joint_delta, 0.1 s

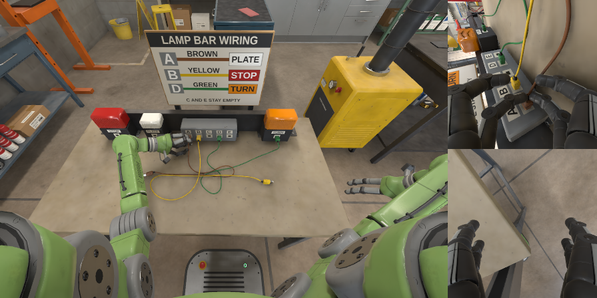R joints 57 -27 90 53 69 -151 131, 311 -512 910, 12 2 -99, -54 -84 -8, 126, tips 18 -74 147, 18 74 147, -18 74 147, -18 -74 147. L joints 22 -2 44 55 99 -109 -57, 583 155 871, 38 -81 -44, -3 47 -88, 33, tips 18 24 130, 18 -24 130, -18 1 139, -18 18 144. Torso joints 662. Base. Head 0 54. Camera 99 -1 1499, 59 0 -81, 0 -100 0

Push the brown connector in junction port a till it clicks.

R498503498498498501501500 L497513494491500505493499t500499501i500500500m500496495r500495490 B500500500 E500500
